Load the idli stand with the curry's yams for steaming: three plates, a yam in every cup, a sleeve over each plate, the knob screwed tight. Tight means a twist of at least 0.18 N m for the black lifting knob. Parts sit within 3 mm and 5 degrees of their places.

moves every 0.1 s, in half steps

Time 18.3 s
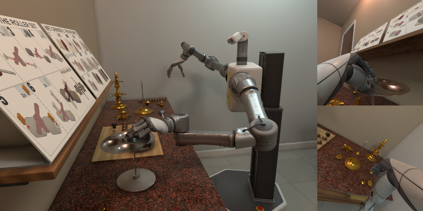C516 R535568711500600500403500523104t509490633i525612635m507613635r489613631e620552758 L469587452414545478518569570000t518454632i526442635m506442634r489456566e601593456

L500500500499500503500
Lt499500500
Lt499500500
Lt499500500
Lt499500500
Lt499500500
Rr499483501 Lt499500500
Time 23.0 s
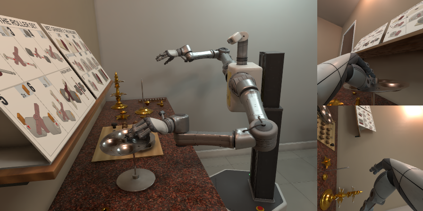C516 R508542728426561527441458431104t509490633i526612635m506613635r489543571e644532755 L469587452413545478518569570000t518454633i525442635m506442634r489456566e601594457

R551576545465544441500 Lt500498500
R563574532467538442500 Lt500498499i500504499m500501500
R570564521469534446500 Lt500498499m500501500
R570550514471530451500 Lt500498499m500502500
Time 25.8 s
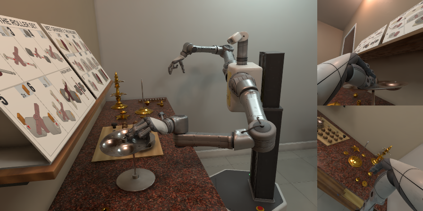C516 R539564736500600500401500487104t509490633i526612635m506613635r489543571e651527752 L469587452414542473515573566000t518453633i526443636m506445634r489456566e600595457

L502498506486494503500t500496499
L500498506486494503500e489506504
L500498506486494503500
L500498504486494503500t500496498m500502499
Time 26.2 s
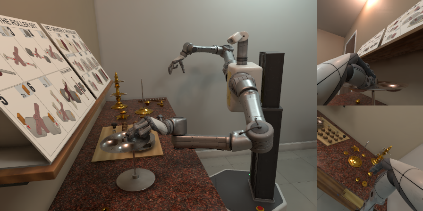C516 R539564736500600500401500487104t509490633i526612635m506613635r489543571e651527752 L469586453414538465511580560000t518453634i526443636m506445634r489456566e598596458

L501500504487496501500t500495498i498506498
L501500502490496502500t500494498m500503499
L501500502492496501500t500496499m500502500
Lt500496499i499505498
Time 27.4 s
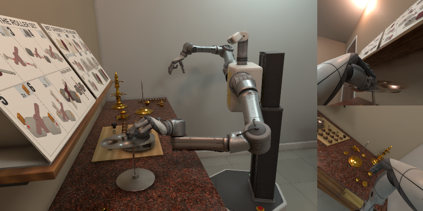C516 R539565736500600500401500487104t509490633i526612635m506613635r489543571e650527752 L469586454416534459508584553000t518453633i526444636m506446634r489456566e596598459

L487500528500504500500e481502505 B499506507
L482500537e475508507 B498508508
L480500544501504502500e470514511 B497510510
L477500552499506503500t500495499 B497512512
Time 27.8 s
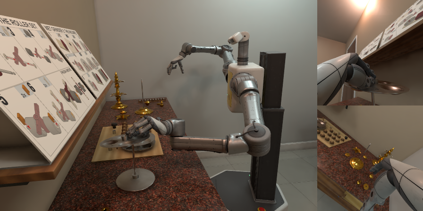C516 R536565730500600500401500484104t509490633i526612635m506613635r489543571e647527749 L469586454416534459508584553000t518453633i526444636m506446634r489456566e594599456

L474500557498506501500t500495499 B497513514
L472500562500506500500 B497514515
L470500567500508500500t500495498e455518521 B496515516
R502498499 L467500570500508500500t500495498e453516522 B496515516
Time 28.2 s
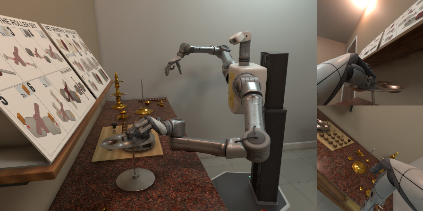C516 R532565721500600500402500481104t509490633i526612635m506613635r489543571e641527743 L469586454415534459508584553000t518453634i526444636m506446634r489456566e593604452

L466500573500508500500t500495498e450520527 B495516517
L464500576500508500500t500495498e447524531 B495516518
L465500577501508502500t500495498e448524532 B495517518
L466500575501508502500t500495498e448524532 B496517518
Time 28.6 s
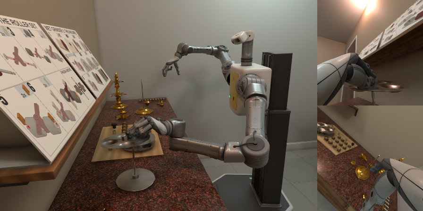C516 R526564707500600500403500475104t509490633i526612635m506613635r489543571e634527736 L469586454415534459508584553000t518453634i526444636m506446634r489456566e590608448

L466498575500508500500t500495498e451522534 B496517517
L467500572500508500500t500495498e453520533 B496516517
L471498569500508500500t500495498e454516532 B496515516
L473500564500506500500t500495498e456516532 B496514515
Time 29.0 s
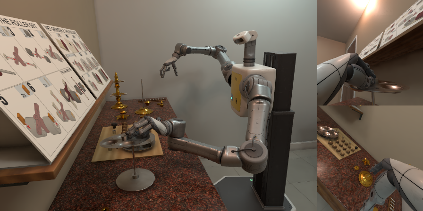C516 R521564695500600500404500471104t509490633i526612635m506613635r489543571e628526728 L469586454415534459508584553000t518453633i526444636m506446634r489456566e587612445

L473500559500506500500e459514528 B497513514
L477498552498506501500 B497512513
L479500546498506501500 B497510511
L483498539t500495499 B498509509
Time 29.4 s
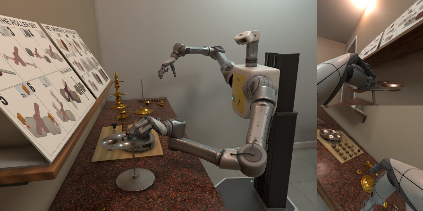C516 R517565685500600500406500467104t509490633i526612635m506613635r489543571e623527723 L469586453415534459509585553000t518453633i526444636m506446634r489456566e586615443

L486500531501504502500 B498507508
L490498523 B499505506
L494500513t500494498m500502499 B499503504
Lt500493497i498506498m500503499
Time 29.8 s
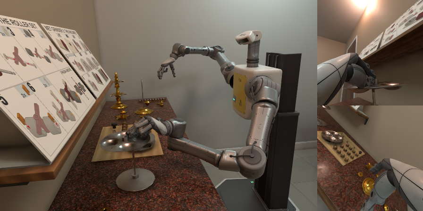C516 R516564680500600500406500465104t509490633i526612635m506613635r489543571e621527720 L469586453415534459508584553000t518453634i526444636m506446634r489456566e585616443

L501500502t501492497i498507498r500499499
Lt501491496i498507497m500504498
Lt501490496i498508497r500499498
Lt501489496m500505498
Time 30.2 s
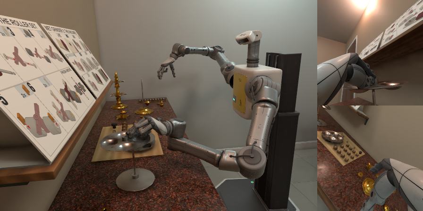C516 R516564680500600500406500465104t509490633i526612635m506613635r489543571e621527720 L469586453415534459508584553000t518452633i526444636m507446634r489455565e585616443

Lt501488495i497509496
L501498497500500500500t501487495m499506497r500500499
Lt501486494r500500498
Lt501485494i497510496r500499498
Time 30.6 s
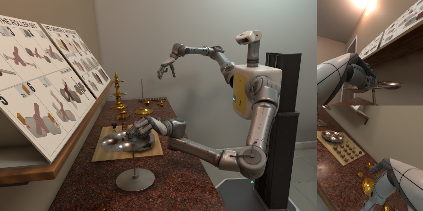C516 R516564680500600500406500465104t509490633i526612635m506613635r489543571e621527720 L469586453415534459508584553000t518452633i526444636m506447634r489455563e585616443

Lt501484493m499506496
Lt501483492i496512495m500507496r500499499
L502498499t501483492m500507496r500500499e496484491
Lt501483493r500500499e492452469
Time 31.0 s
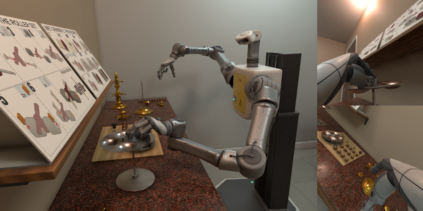C516 R516564680500600500406500465104t509490633i526612635m506613635r489543571e621527720 L469586453415534459508584553000t519450633i526443636m507449633r489454561e585615443

Lt501484493e487424456
L502498499t501484493r500499499e483412455
Lt501483493e481410462
Lt501483493e480412469
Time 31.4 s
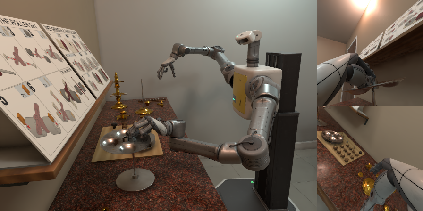C516 R516564680500600500406500465104t509490633i526612635m506613635r489543571e621527720 L469586454415533459508585553000t518450633i526443636m507449633r489453560e582599434

Lt501490496i498509497m499502499r500499498e480416475
L502500499t501487494i497511496m499504498r500500499e478418483
Lt501485494e477420490
Lt501485493i497512495m499505497r500501501e480426493
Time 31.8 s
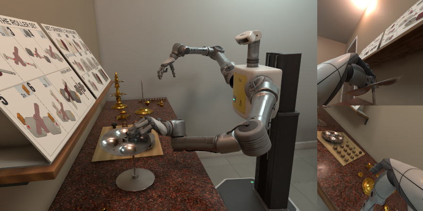C516 R516564680500600500406500465104t509490633i526612635m506613635r489543571e621527720 L469586453415533459508585553000t519450633i526443636m506449633r489453559e579582430

L502498499t500491496i498510496m500502499
Lt500493498i498509497m500501500e492482501
L502500499t500492497m500501500
Lt500492497
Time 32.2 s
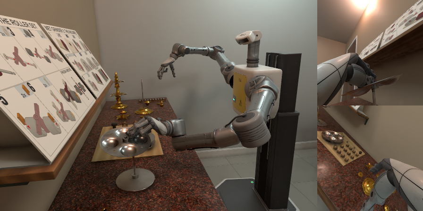C516 R516564680500600500406500465104t509490633i526612635m506613635r489543571e621527720 L469586453415534459508584553000t518451633i527443636m506449633r489453560e577575429

Lt500495498i498506497m500501500r500500501
Lt500495498i497507497
L502498499499500498500t500494498r500501502
L500500500t500491497i497508497m500502499
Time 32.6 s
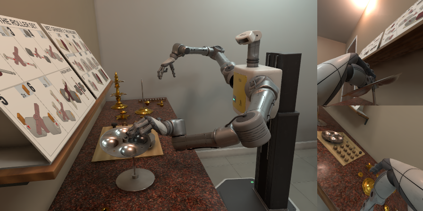C516 R516564680500600500406500465104t509490633i526612635m506613635r489543571e621527720 L469586453416534459509584553000t518451633i526443636m506449634r489454561e577575429

L500500500497500497500t501491497i498509497
L500500500496502495500t500492497i498508497m500501499
L500498500495502491500t500494497
L501498502495500491500t500494498
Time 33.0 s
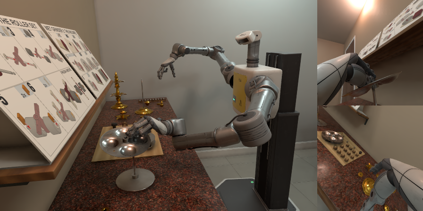C516 R516564680500600500406500465104t509490633i526612635m506613635r489543571e621527720 L469586453417537459512585551000t518451633i527443636m506449633r489454562e577574429

L499500503492500490500t500493498
L499502503492500490500t500494498i498507498m500501500
L500500500492500490500t500496498i498506498m500500501
L500500500492502490500t500498499i498506498m500499501r500500501
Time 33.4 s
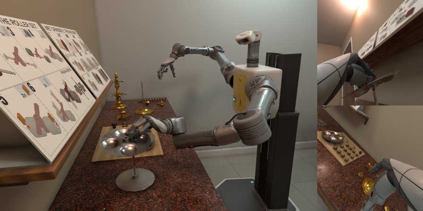C516 R516564680500600500406500465104t509490633i526612635m506613635r489543571e621527720 L469586454419540457518587546000t518451634i527443636m506449634r489454562e577573429

L498500501492502490500t500497499r500501502
L498502501494500489500t500493497i498507497m500501499
L498502501495500491500t501491497i498508497
L500502500495500493500t501490496m500502499r500499499
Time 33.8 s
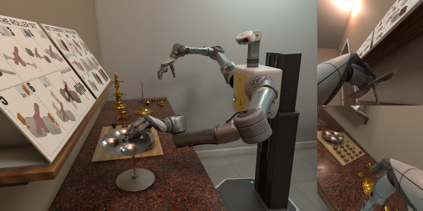C516 R516564680500600500406500465104t509490633i526612635m506613635r489543571e621527720 L469587454422544455525587542000t518451633i527443636m506449633r489455564e577571428

Lt501485494i497511496m500504498
L502500499499500498500t501487495i496510496r500499498
Lt501489495m500503498
Lt500495498i497507497m500501500
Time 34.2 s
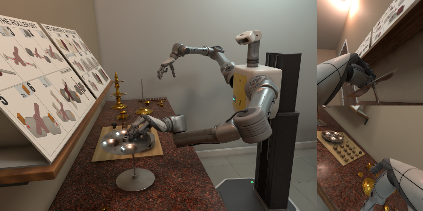C516 R516564680500600500406500465104t509490633i526612635m506613635r489543571e621527720 L469587454423545455527587541000t519450633i526442636m506449633r489454562e577571428

Lt500498499i499506498m500499501r500500501
Lt500495498i499508497m500500501
Lt500495498m500501500
L499500498500500500500t500495498r500500499
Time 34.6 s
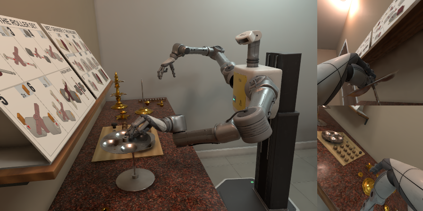C516 R516564680500600500406500465104t509490633i526612635m506613635r489543571e621527720 L469587454423545455527587541000t518450633i527443636m506449634r489454563e577571428

L497502499t500494498r500500499
L498502501502500499500t500492497i497508497m500501499
L500504500t501490496m500502499
Lt501489496i496509497
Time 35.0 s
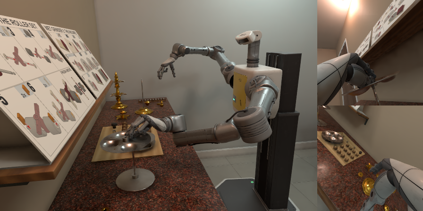C516 R516564680500600500406500465104t509490633i526612635m506613635r489543571e621527720 L468587454423546455528587542000t519450633i527443636m506449633r489454562e577571428

L499502498t501487495i496511496m500504498
Lt501490496i497510496m500503498
Lt501486494i496514495m499505497
L500502500t500491496i497511496m499502499
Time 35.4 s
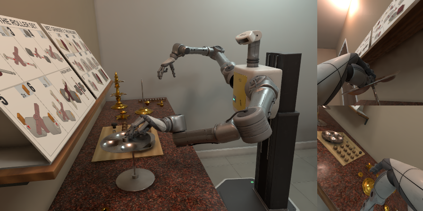C516 R516564680500600500406500465104t509490633i526612635m506613635r489543571e621527720 L468587454423546455528587542000t519449633i527443636m507450633r489454562e577571428

L499502503t500497499i498508498m500499501r500500501
L498502507t500498499r500501502 B500501501
L498502511500502500500t500497499r500501503e489500506 B500503503
L495502515t499501500i498504498m500497501r500501503e488500507 B501504504
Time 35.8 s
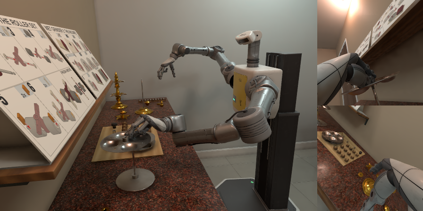C516 R516565680500600500406500465104t509490633i526612635m506613635r489543571e621527719 L468587455423546455528587542000t519450633i527443637m506449633r489455564e577571428

L494502517500502500500r500501504 B501504504
L493502522500502500500t500499500i498505498m500498501 B501505505
L491502527498504501500t500495498i497508497m500501500 B500506506
L491502531t500494498i497509497r500500499 B501507507
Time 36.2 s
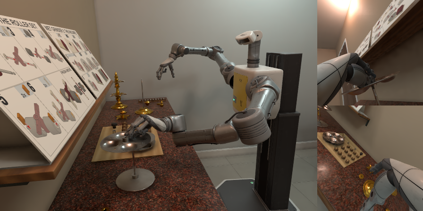C516 R514565676500600500407500464104t509490633i526612635m506613635r489543571e618527717 L468587455423546455528587541000t519450633i527442637m506449633r489456568e576572427

L489502534500504500500t500495498i498508497r500499498 B501508508
L487502539t500495498i498510497r500499497 B501509509
L487502544500504500500t500497499i498509497m500499500r500500499e468510523 B501510510
L485502546501504502500t500497499 B501510510
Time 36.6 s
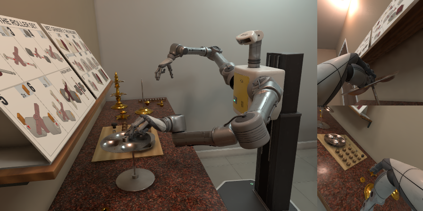C516 R511564669500600500408500461104t509490633i526612635m506613635r489543571e614527713 L468587455424546455528587541000t519449633i527443637m506449633r489455565e574574425

L485502551501506502500t499501500i498506498m500498501r500500501 B501511511
L486502552500506500500t500497499i497507498m500500501r500500502 B501512512
L483502558500506500500t500499500i497505498m501499501 B502513513
L481502558500506500500t500496498i497508497m500501500e461512532 B502513513
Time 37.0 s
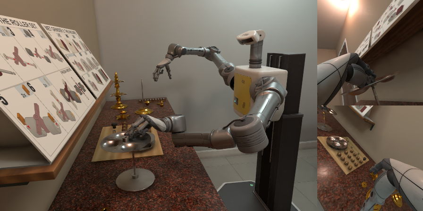C516 R507564659500600500409500458104t509490633i526612635m506613635r489543571e609527707 L468587455423546455528587542000t519450633i527442637m506449633r489456567e572578423

L481502563500506500500t499502500i498505498m501497501e458510535 B502514514
L480502565500506500500i499504498r500501501e460510535 B501514515
L481504567500506500500t500498499i498505498m500498501 B501515515
L479504570500508500500t500495499i498506498m500499501 B502516516
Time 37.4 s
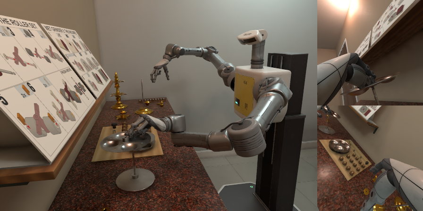C516 R503565648500600500411500455104t509490633i526612635m506613635r489543571e603527699 L468587455424546455528587542000t518451633i526443636m506449633r489456568e570579420

L481504574500508500500t500494498r500499499 B502516516
L479504574500508500500t500495499r500499498e457514544 B502516517
L477502575498508501500t500498499i499505498m500498501r500500499e456512547 B502517517
L477502579499508503500t500499500e455510549 B502518518
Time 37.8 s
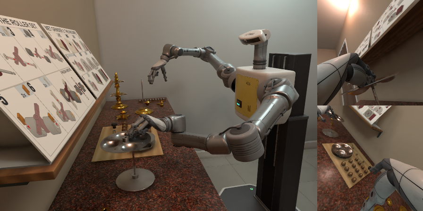C516 R499565634500600500413500450104t509490633i526612635m506613635r489543571e596527690 L468587455424546455528587541000t518450634i527443636m506449633r489456567e567582418

L479502579501508502500t499500500i499504498r500500502e455510551 B502518518
L477504579500508500500t500498499i498504498e456510553 B502518518
L477502579500508500500t499500500e458512552 B502518518
L477504581500508500500t500498499e459512554 B502518518
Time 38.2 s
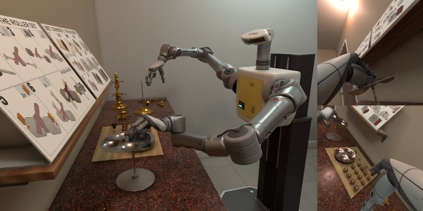C516 R495565619500600500416500446104t509490633i526612635m506613635r489543571e589527680 L468587455423546455528587541000t518451633i527443636m506449633r489456568e566584417

L477504581500508500500t500496499i498506498m500499501e459510556 B502518519
L475502582500508500500t500496499i498505498r500500499e460508558 B502518519
L475502582500508500500t500497499e462508557 B502519519
L477502581500508500500t500499499i499504498m501498501e463508559 B502519518
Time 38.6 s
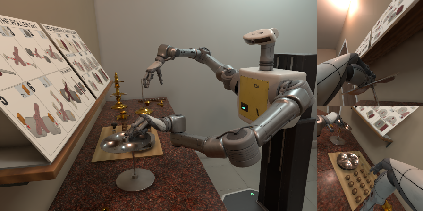C516 R492565603500600500419500442104t509490633i526612635m506613635r489543571e582527670 L468587455424546455528587542000t518451634i526443636m506450633r489456568e565585416

L477502581500508500500t499500500r500500501e464506558 B502519518
L477504579501508502500t500498499e466504558 B502518518
L477504581501508502500t500497499i498505498m500498501e467504560 B502518518
L479504579500508500500t500499499i498504498e469504559 B501517518
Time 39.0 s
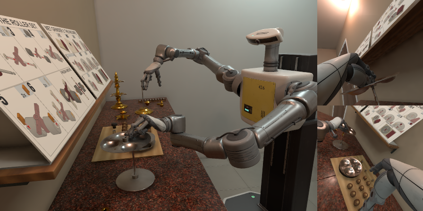C516 R489564588500600500422500438104t509490633i526612635m506613635r489543571e577527659 L468587455423546455527587542000t518450633i527443636m506450633r489456569e564586416

L478502577500508500500t500497499i498505498e471502558 B501517518
L480502576500508500500t500496499i498506498m500499501r500500499e473502557 B502517517
L479502574500508500500t500493498i498507497m500501500r500500498e474502557 B502517517
L480502572500508500500t500497499i498505498m500499501e475504559 B502516516
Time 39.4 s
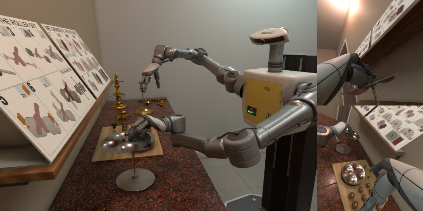C516 R488565573500600500425500434104t509490633i526612635m506613635r489543571e572527648 L468587455424546455528586542000t518450634i526443636m506450633r489456568e565586416

L479502570498508501500t499500500i499504499m500497502e478502555 B502516516
L481502569498508501500t500501500i499503499r500500501e478500555 B502515515
L482502565500506500500r500501502e480500555 B501515515
L483502562500506500500t499500500i498504498m501497501e481498552 B501514514
